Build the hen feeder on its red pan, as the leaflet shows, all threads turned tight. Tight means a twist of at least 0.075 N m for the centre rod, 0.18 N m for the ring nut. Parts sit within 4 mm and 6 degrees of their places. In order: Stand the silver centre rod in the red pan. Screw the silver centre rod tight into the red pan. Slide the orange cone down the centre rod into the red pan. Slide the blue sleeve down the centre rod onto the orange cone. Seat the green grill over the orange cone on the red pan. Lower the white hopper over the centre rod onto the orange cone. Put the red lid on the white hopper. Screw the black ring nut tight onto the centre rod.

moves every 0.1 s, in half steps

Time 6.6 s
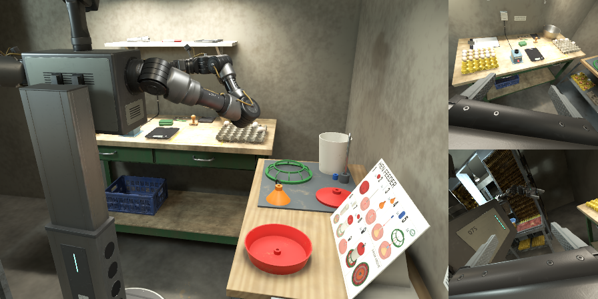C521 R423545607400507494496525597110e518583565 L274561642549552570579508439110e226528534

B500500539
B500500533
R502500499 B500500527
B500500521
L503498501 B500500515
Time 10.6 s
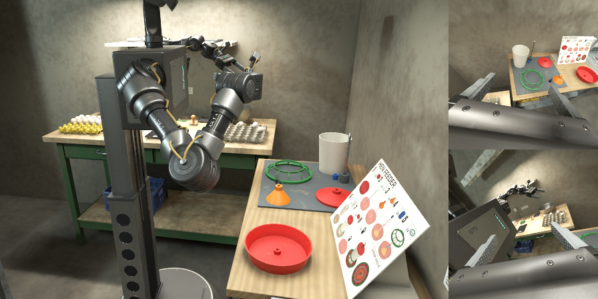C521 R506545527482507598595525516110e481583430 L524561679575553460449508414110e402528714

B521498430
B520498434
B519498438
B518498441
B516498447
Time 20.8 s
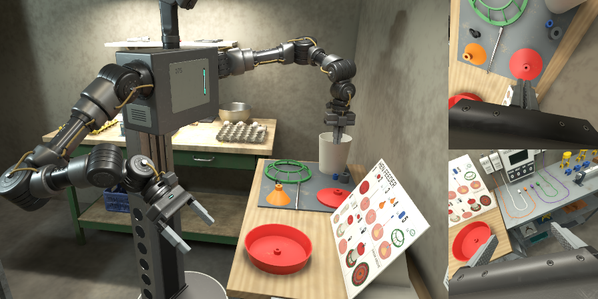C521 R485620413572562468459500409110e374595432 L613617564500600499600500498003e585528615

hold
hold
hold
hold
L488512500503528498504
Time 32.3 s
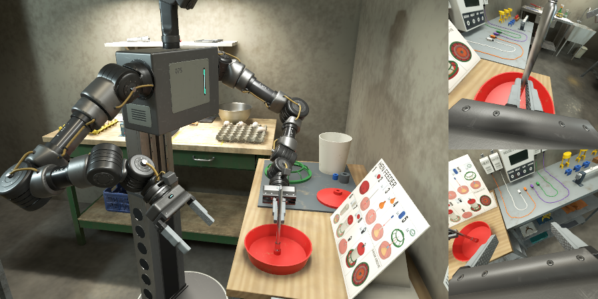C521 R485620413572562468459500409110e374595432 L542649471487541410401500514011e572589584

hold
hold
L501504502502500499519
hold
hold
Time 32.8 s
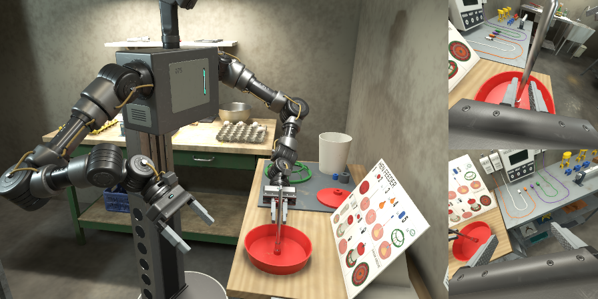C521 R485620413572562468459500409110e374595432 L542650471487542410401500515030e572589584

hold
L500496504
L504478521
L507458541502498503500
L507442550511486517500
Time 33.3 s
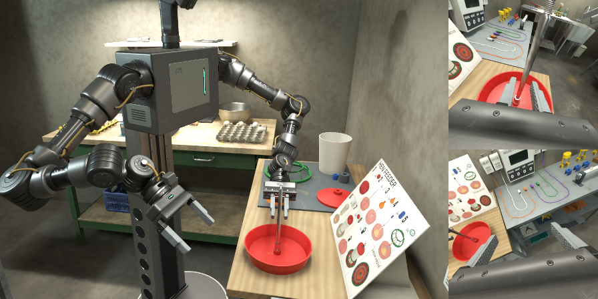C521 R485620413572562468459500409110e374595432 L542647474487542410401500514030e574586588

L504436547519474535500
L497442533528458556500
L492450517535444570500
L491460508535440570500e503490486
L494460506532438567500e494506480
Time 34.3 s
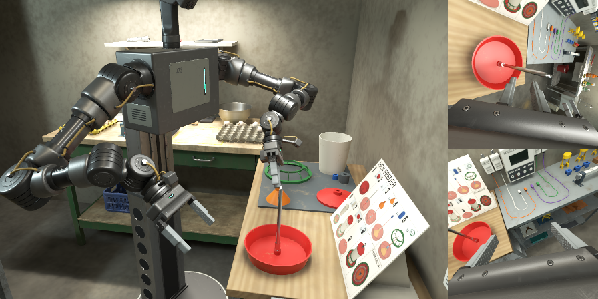C521 R485620413572562468459500409110e374595432 L541623485503575434477436427030e579569579

L495472496525418555500e485434412
L496474493526410557500e484412413
L498476489528404556500e478380412
L500480486527400551500e470380418
L503482482527396547503e458396422
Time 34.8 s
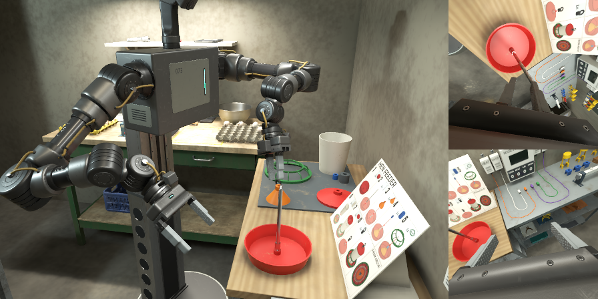C521 R485620413572562468459500409110e374595432 L540617482507590456564462433030e575546558

L502486477526394542500e450412427
L503490475523392537504e445432431
L504492472523390533500e444452436
L504494472525392529500e436458436
L505492471525388525500e430468433
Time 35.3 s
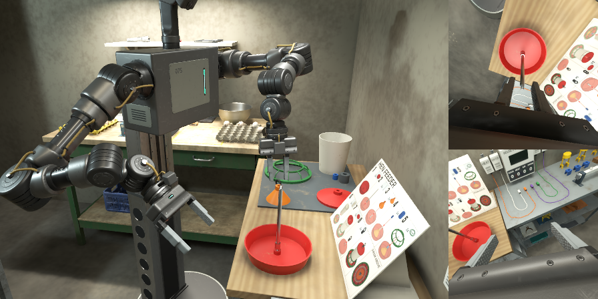C521 R485620413572562468459500409110e374595432 L541614476505598483599497513034e561529541

L504492472523398518500e431482439
L502494477522414512500e437496448
L502496485514442508500
hold
hold
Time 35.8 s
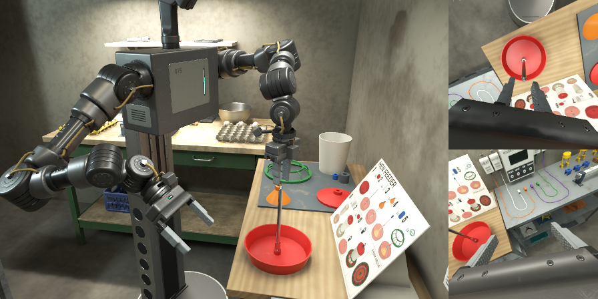C521 R485620413572562468459500409110e374595432 L542613471500600500572500569034e548528529

L502500503500500500500
hold
hold
L501526497499500498500
L501552497499500498497
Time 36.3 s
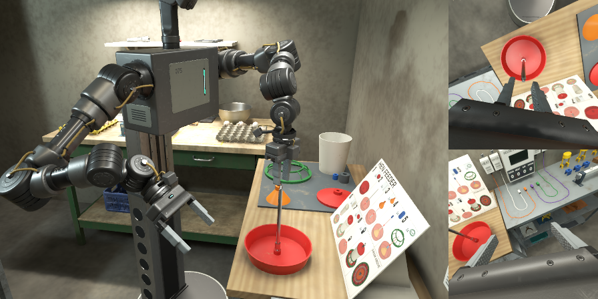C521 R485620413572562468459500409110e374595432 L542614471500600500572500570034e548529529

L500566500
L503564501
L501562502
L500556500500500500496
L497538499
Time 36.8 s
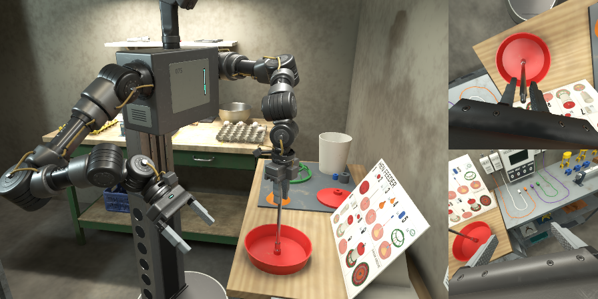C521 R485620413572562468459500409110e374595432 L542630471500600500572500570027e548540528

L500518500499500498479
hold
hold
hold
L498500501500508500500
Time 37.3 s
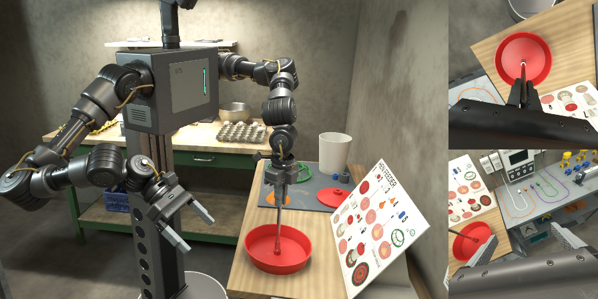C521 R485620413572562468459500409110e374595432 L542633471501600500572500570011e547542527

L500502500500544500500
L500502500500582500500e491476496
L500504500500606500500
L500504500502610499500
L500504500502612499500e497490495
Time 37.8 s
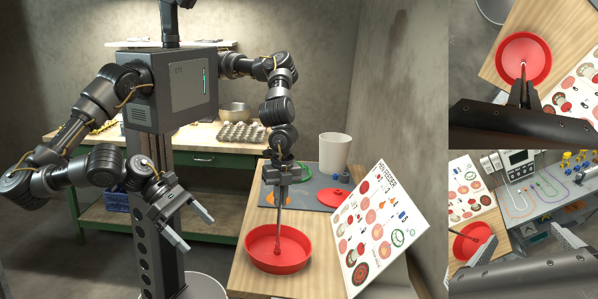C521 R485620413572562468459500409110e374595433 L542633470500600500600500510011e546537526

L501504502500612500500e498502501
L501504502500610500500e503504501
Re499498498 L503504501499610498500e500504500
L503504501499610498500e500500500
Re500500496 L503504501499610498500e499502498
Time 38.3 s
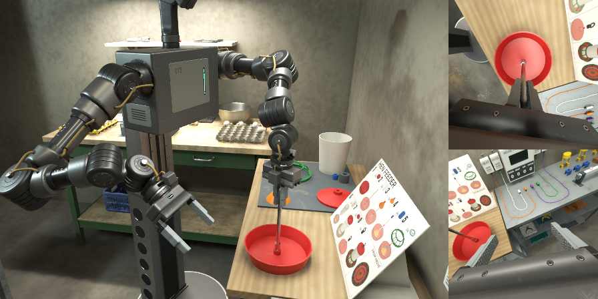C521 R485620413572562468459500409110e374595433 L542633471500600500564500423011e546537527

L503504501499610498500e498504501
Re500500496 L502504499499610498500e500504500
L502504499499610498500e500500500
L502504499499604498500e500502500
L502504499499568498500
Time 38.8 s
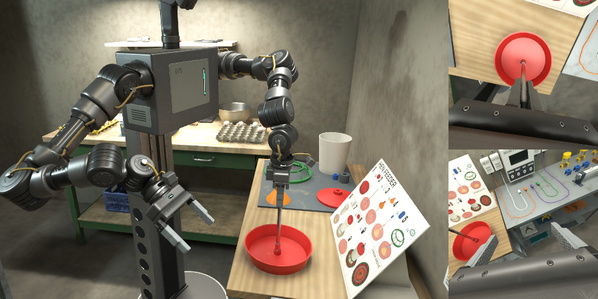C521 R485620413572562468459500409110e374595432 L542633471500600500474500403011e546537527

hold
hold
L502504499499500498500
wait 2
L502504499499498498518
hold
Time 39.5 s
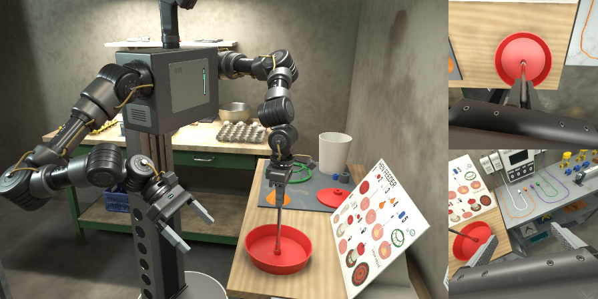C521 R485620413572562468459500409110e374595432 L542633471500600500462500407011e546536527

hold
hold
L501500497500500500500
hold
L500500500500476500500
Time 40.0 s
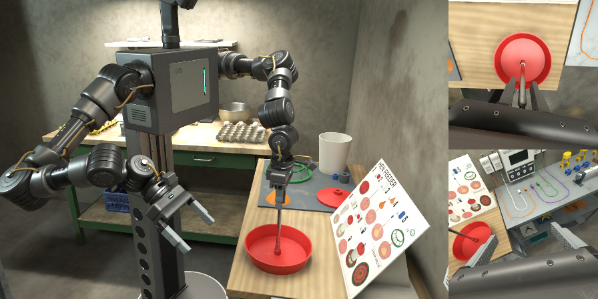C521 R485620413572562468459500409110e374595432 L542634470500600500464500407029e546537526

L499500503500432500500
L501500502500400500500
L503498501500388500500
L501500502500386500500
L500498500500384500500e501512502
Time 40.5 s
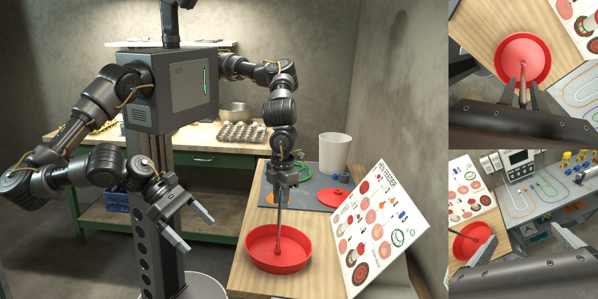C521 R485620413572562468459500409110e374595432 L542634471500600500540500409029e547543527

L498498501500386500500e500498500
L498498501500388500500e498492501
L500500500500384500500
L502498499500384500500e499502498
L500500500500386500500e497498499
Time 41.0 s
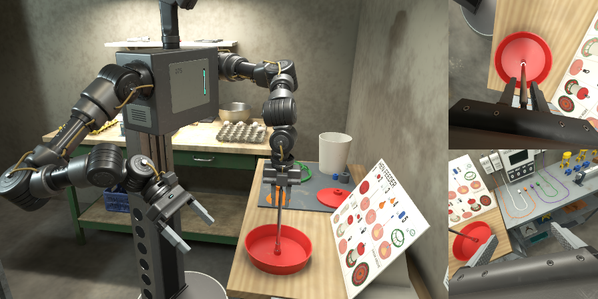C521 R485620413572562468459500409110e374595432 L542633470500600500600500495029e547544527

L501500502500386500500e500498500
L498500501500384500500e500502500
Re500500500 L500498500500386500500
L500498500500412500477
L501498502500452500500
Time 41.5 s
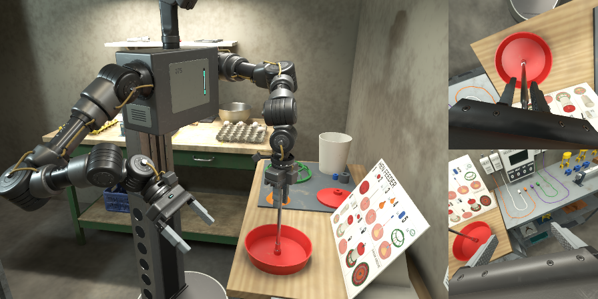C521 R485620413572562468459500409110e374595432 L542633470500600500566499575029e547544527

hold
hold
L500500500
hold
L500500500500524500500
L500502500500568500500
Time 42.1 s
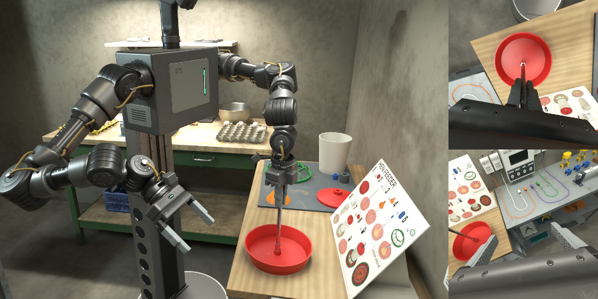C521 R485620413572562468459500409110e374595432 L542633471500600500568500573011e548545528

L500502500500602500500e495476496
L500504500500612500500
L500504500500612500500
L500504500500614500500e490470495
L500504500500616500500e495478496
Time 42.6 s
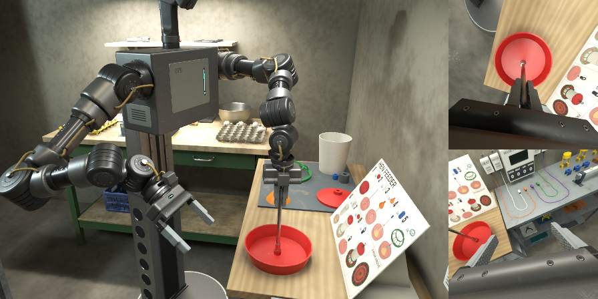C521 R485620413572562468459500409110e374595432 L542633471500600500599500487012e546538527

L500504500499614498500e500494500
L500504500500614500500e502500499
L500504500500614500500e502500499
L500504500500614500500e502502499
L500504500500614500500e497504499
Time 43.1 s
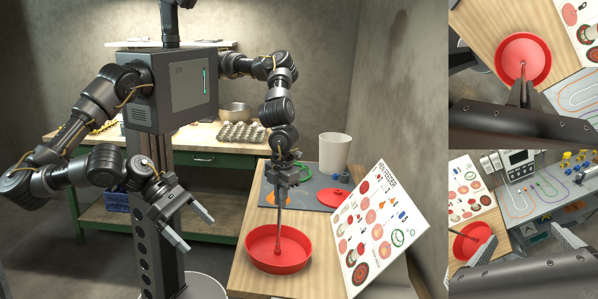C521 R485620413572562468459500409110e374595432 L542633471500600500542500409011e546537526

L500504500500614500500e500504500
L500504500500616500500e500506500
L500504500500590500500
L500504500500546500500e504508500
L500504500500514500500
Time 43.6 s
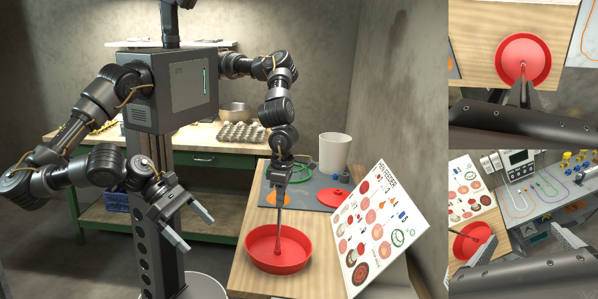C521 R485620413572562468459500409110e374595432 L542633471500600500463500407011e546537526

hold
hold
L500504500500498500518
hold
hold
hold
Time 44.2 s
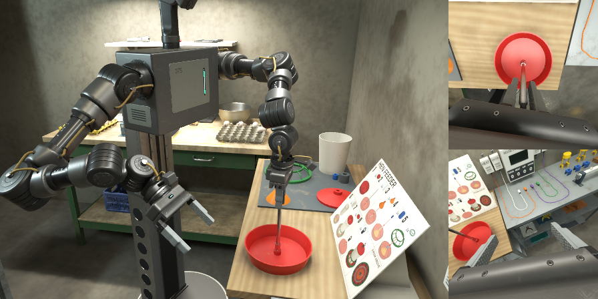C521 R485620413572562468459500409110e374595432 L542634471500600500462500408029e546538526

hold
hold
L500498500499492498500
L500498500499454498500
L500500500500414500500
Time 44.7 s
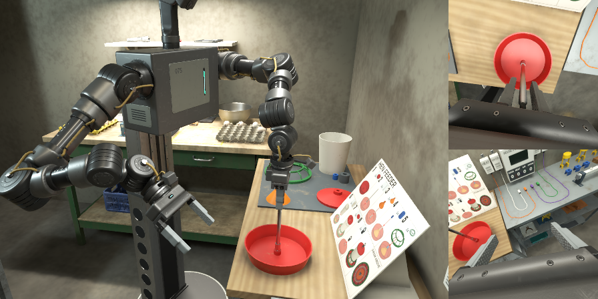C521 R485620413572562468459500409110e374595432 L542634470501600500482500402029e546539527

L501500502500390500500
L501500502500386500500
L501500502500386500500e501512502
L500500500498386501500e503498501
L498498501500386500500e498496501
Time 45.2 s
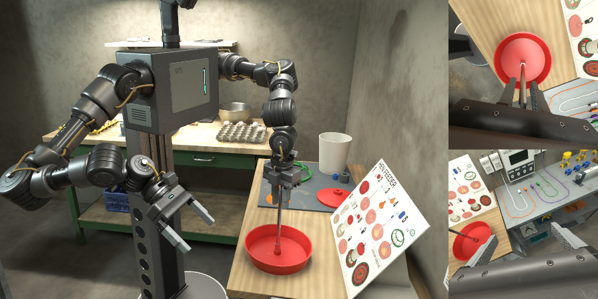C521 R485620413572562468459500409110e374595432 L542634470501600500573499432029e547543527

L498498501500386500500e500502500
L500498500500386500500e499498498
L503500501498386501500e504496502
L501500502498384501500e504502502
Re499498498 L501500502500386500500e500502500
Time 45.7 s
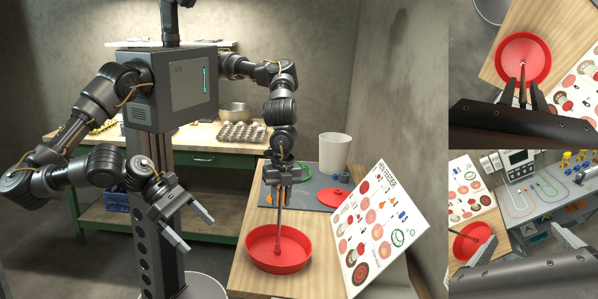C521 R485620413572562468459500409110e374595433 L542633471500600500597500526029e548543528

L498500501500386500500
L499498498500394500477
L500498500500430500500
hold
hold
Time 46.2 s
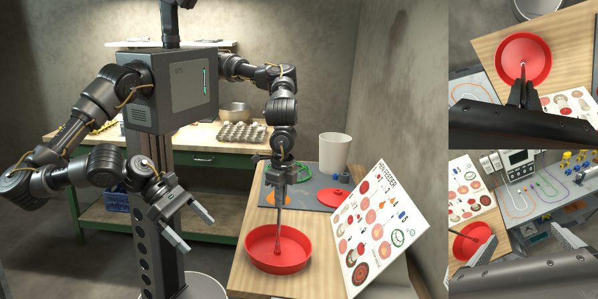C521 R485620413572562468459500409110e374595432 L542633470501600500564500577011e548546528

hold
hold
L500500500500508500500
L500500500500544500500e499484498
L500502500500586500500
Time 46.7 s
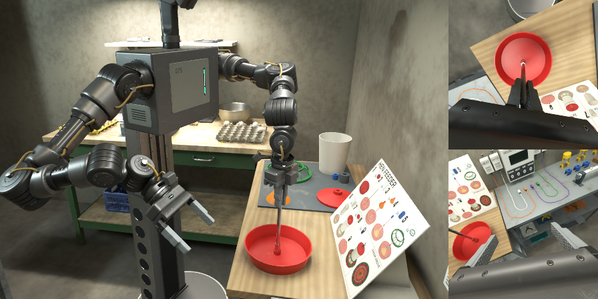C521 R485620413572562468459500409110e374595432 L542633471500600500578500562011e548545528

L500504500500610500500
L500504500500614500500
L500504500500614500500e492470495
L500504500502614499500
L500504500502616499500
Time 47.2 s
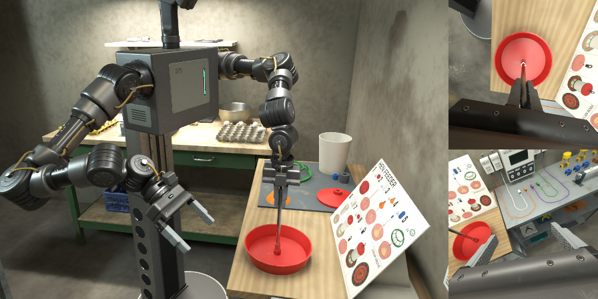C521 R485620413572562468459500409110e374595432 L542633471500600500594500467012e546538527

L500504500500614500500e496494498
L500504500499614498500e503502501
L500504500500614500500e500508500
L502504499500614500500e499502498
L500504500499614498500e498506501
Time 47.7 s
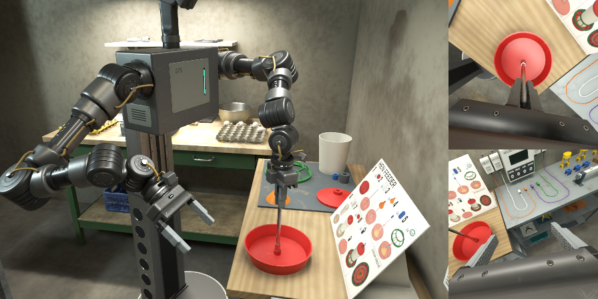C521 R485620413572562468459500409110e374595432 L542634471500600500523500403011e546537526

L500504500499616498500e501506502
L502504499499608498500
L503504501500570500500
L500504500499528498500
L500504500
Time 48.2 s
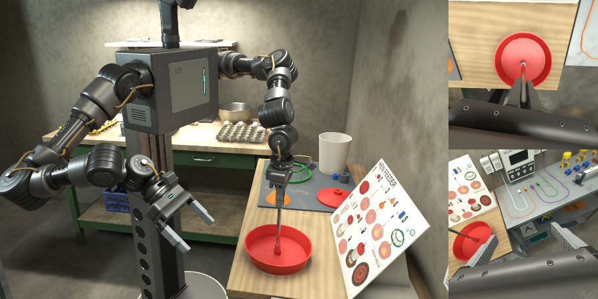C521 R485620413572562468459500409110e374595432 L542634471500600500462500407011e545536526

hold
hold
L503504501500498500518
hold
hold
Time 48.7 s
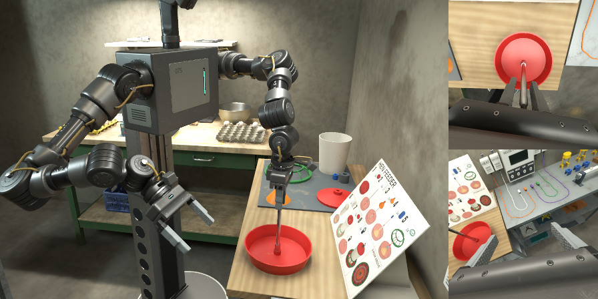C521 R485620413572562468459500409110e374595432 L542634471500600500462500407029e545537526

L500500500499500498500
L498498501499476498500
L498498501500432500500
L500500500500398500500
L502500499500386500500
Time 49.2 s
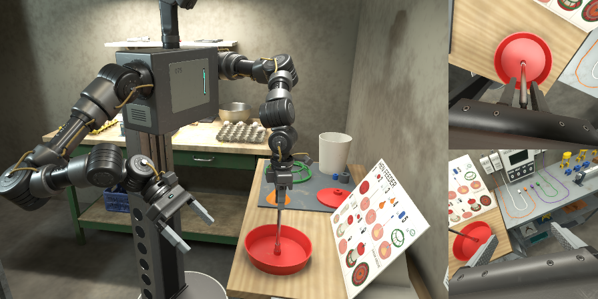C521 R485620413572562468459500409110e374595432 L542634471501600500512500401029e546540527

L503500501500388500500
L501500502500386500500e504516502
L498500501500386500500e500506500
L498498501500384500500e500502500
L500498500500386500500e499498498
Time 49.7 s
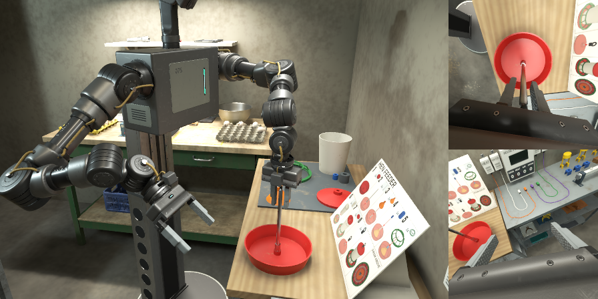C521 R485620413572562468459500409110e374595432 L542634471500600500590500457029e547544527

L500498500500386500500e498500501
L500500500500386500500e498502501
L500500500498384501500e504498502
L501500502500384500500
L500498500500386500500
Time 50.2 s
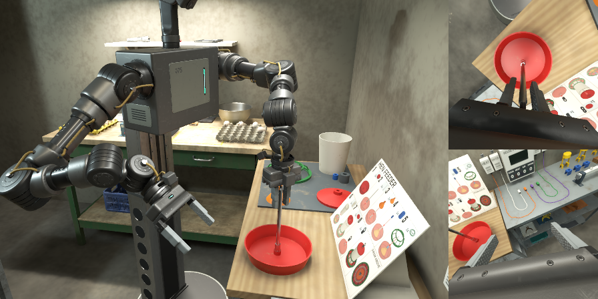C521 R485620413572562468459500409110e374595432 L542634471500600500584500554029e547544527

L498500501500410500477
L501500502500452500500
hold
hold
hold
hold
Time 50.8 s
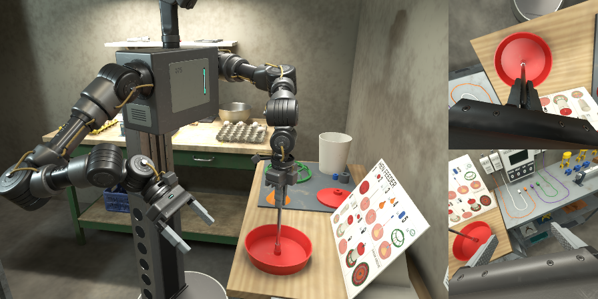C521 R485620413572562468459500409110e374595432 L542634471500600500564500577011e548547528

L500500500500526500500
L500500500500568500500
L498502501500600500500e496472498
L500502500500612500500
L500504500500614500500
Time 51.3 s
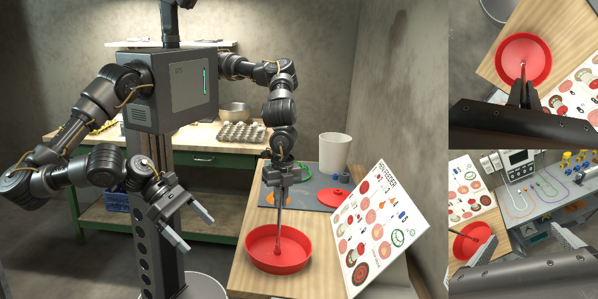C521 R485620413572562468459500409110e374595432 L542634471500600500598500518011e547543527

L500504500500616500500
L500504500500616500500
L500504500500614500500
L500504500499614498500e494490499
L500504500499614498500e498502501
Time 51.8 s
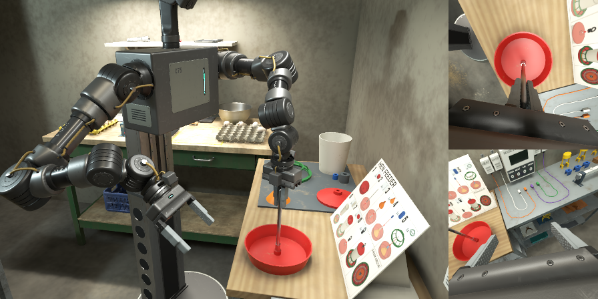C521 R485620413572562468459500409110e374595432 L542634471500600500567500426011e546537526

L500504500500614500500e497502499
L500504500500614500500e502500499
L500504500500614500500e502502499
L500504500500614500500e500506500
L500504500500590500500
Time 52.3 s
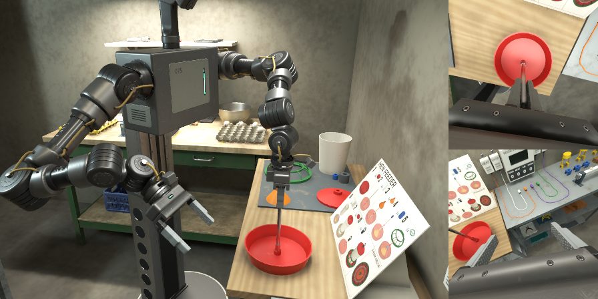C521 R485620413572562468459500409110e374595432 L542634471500600500474500403011e546537526

L500504500500548500500e502504499
hold
hold
hold
L500504500500498500518
hold
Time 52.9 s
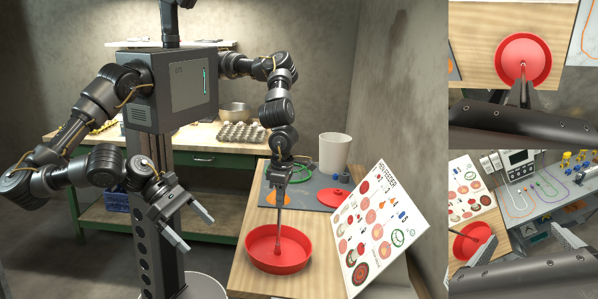C521 R485620413572562468459500409110e374595432 L542634471500600500462500407011e546538526

hold
hold
hold
L500498500
L500498500499492498500
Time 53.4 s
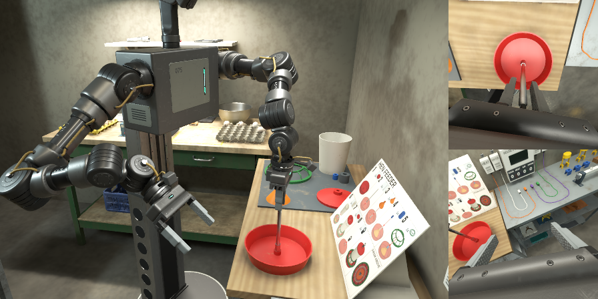C521 R485620413572562468459500409110e374595432 L542634471500600500463500407029e546538526

L500498500499456498500
L501500502500414500500
L501500502500390500500
L501500502500386500500
L500500500500386500500e501514502
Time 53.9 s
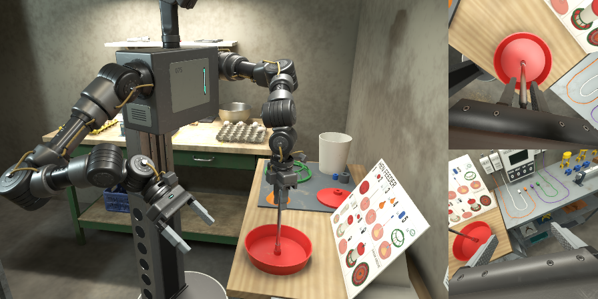C521 R485620413572562468459500409110e374595432 L542634470501600500540500408029e547543527

Re501500497 L500498500498384501500e501502502
L498498501500384500500e500504500
L501496502500384500500e500498500
L498502501500386500500e500502500
Re499500498 L500498500498388501500e501498502
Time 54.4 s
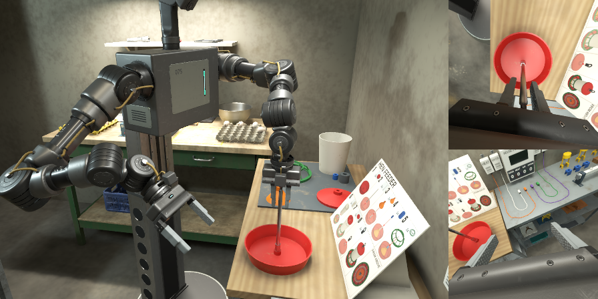C521 R485620413572562468459500409110e374595431 L542634471501600500597499476029e547544527

L500500500498386501500e504500502
L502498499500384500500e497494499
Re499504503 L499502503500384500500
L498498501500394500477
L500498500500430500500
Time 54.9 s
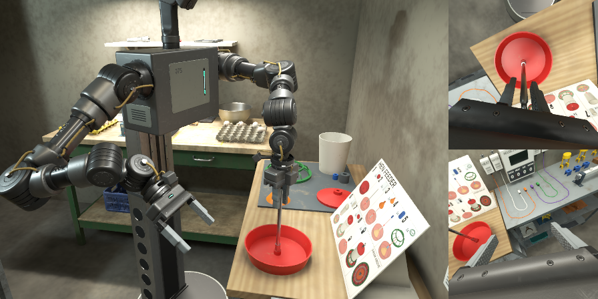C521 R485620413572562468459500409110e374595432 L542634470501600500568499573029e548544528

hold
hold
hold
hold
L500500500500508500500
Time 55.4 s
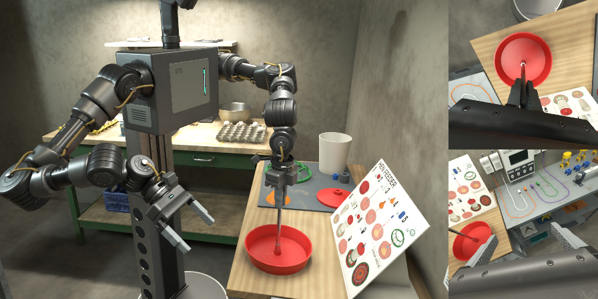C521 R485620413572562468459500409110e374595432 L542634470501600500565500576011e547546528

L500500500500544500500
L501502502500586500500
L500502500500610500500
L500504500500612500500
L500504500500614500500e494472494
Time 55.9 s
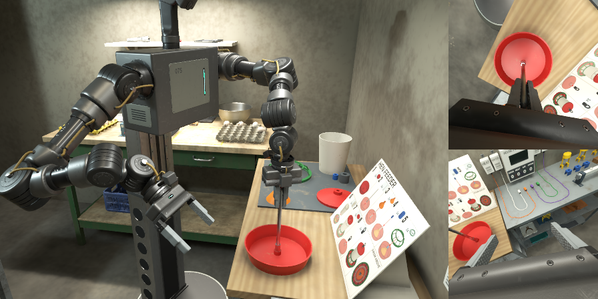C521 R485620413572562468459500409110e374595432 L542634470500600500600500508011e547542527

L500504500500616500500
L500504500500616500500e495482496
L500504500500612500500e499496498
L500504500500614500500e499498498
L500504500500614500500e499502498
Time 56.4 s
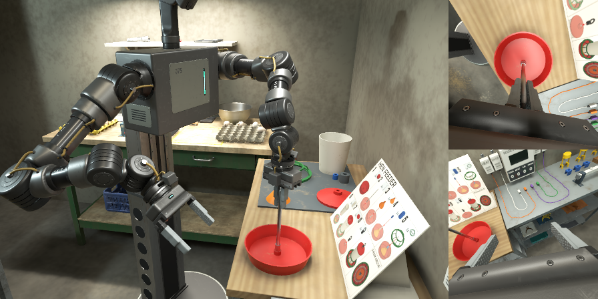C521 R485620413572562468459500409110e374595432 L542634470500600500559500419011e546538526

L498504501499616498500e500498500
L498504501499614498500e498504501
L500504500500616500500e500508500
L500504500500606500500
L500504500499570498500e500502500
